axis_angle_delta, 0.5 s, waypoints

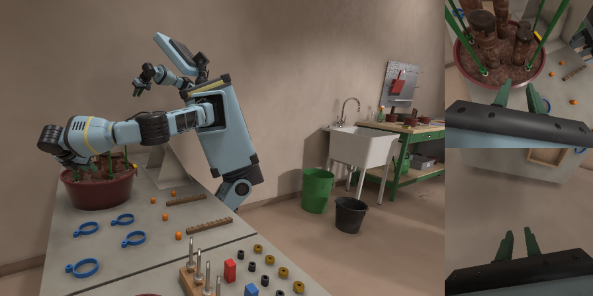R 560 -370 1206, 52 -37 -77, 58 81 1, 24. L 488 423 964, -11 -70 -71, -99 16 0, 32. Base. Camera -5 1314 1301, -2 -97 -25, -100 1 4

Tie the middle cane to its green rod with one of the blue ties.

right position: -0.1 0.1 0.1; rotation: -0.48 -0.86 -0.17 0.1
left position: -0.1 0.0 0.0; rotation: -0.82 -0.54 0.17 0.1
base: -4.0 7.3 -0.5
